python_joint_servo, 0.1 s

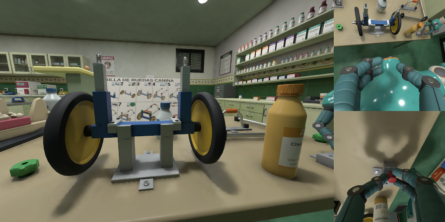R joints 53 95 -46 87 -62 91 -6, 387 -463 956, -17 33 -93, -97 -23 10, 7, tips 0 -10 145, 12 13 146, -12 14 146. L joints 131 67 -29 129 -46 97 14, 182 81 1299, 33 -39 -86, -22 -92 33, 26, tips 0 22 145, 12 -21 146, -12 -21 146. Torso joints 467. Base. Head -8 9. Camera 199 -13 1075, 98 -14 -15, -14 -99 0
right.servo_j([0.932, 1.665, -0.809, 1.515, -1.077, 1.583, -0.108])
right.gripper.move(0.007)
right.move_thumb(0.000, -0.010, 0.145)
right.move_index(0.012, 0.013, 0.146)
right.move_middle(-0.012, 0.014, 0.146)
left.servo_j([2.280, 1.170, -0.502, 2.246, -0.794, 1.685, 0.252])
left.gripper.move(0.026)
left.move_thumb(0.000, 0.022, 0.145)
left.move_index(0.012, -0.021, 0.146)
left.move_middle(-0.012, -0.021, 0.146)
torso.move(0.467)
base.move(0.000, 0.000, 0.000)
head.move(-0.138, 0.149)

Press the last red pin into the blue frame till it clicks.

right.servo_j([0.944, 1.671, -0.802, 1.514, -1.071, 1.603, -0.102])
right.gripper.move(0.000)
right.move_thumb(0.000, -0.001, 0.141)
right.move_index(0.012, 0.007, 0.144)
right.move_middle(-0.012, 0.008, 0.144)
left.gripper.move(0.027)
left.move_thumb(0.000, 0.023, 0.145)
